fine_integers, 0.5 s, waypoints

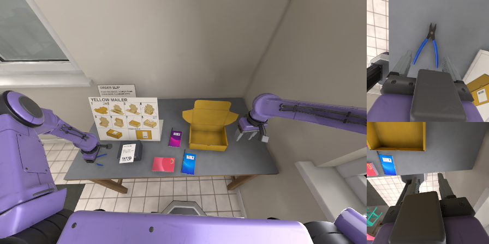R 442 -268 254, 0 1 -100, 16 -99 -1, 50. L 393 539 35, -3 26 -97, 99 10 -1, 78. Base. Camera 125 2 755, 62 2 -78, 4 -100 0
44167,-26809,25350,-31250,-2591,-61,4996,39332,53858,3542,-19620,-21771,-2516,7797,0,0,0

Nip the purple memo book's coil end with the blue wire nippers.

44176,-26792,25280,-31257,-2593,-44,4996,39325,54058,1342,-19618,-21816,-2558,6911,4,0,3
